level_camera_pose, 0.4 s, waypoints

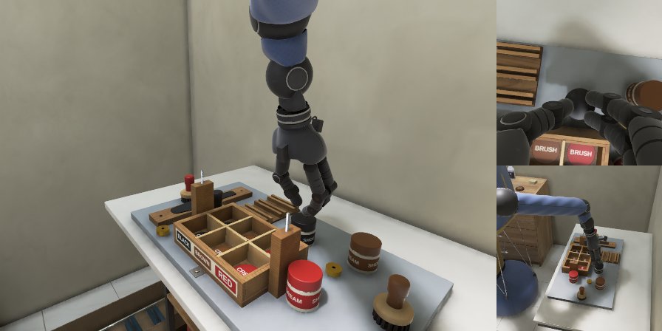R 124 253 538, 21 96 20, 69 0 -72, 14, tips 0 -19 177, 15 18 178, -15 18 178. Base. Camera 376, 1 31 95, 100 -3 0
R531563385521596520569500428014t500500500i500500500m500500500 B500500500

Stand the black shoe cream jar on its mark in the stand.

R531564385522595521569500428042t500483500i500517500m500517500
